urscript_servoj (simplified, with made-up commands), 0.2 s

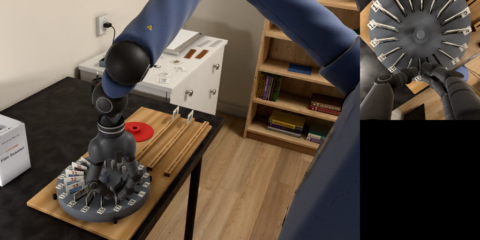R joints 125 -4 -113 109 -56 25 -36, 564 223 73, 0 -2 -100, -51 -86 2, 8, tips 0 -16 176, 15 14 178, -15 14 178. Torso joints 460. Camera 64 755 700, 45 -74 -50, -83 -55 7
servoj([2.1738, -0.0720, -1.9685, 1.8985, -0.9822, 0.4424, -0.6329])
rq_move(242)
set_thumb([0.000, -0.016, 0.176])
set_index([0.015, 0.014, 0.178])
set_middle([-0.015, 0.014, 0.178])
set_torso([0.460])

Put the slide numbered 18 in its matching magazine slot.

rq_move(239)
set_thumb([0.000, -0.017, 0.176])
set_index([0.015, 0.015, 0.178])
set_middle([-0.015, 0.015, 0.178])
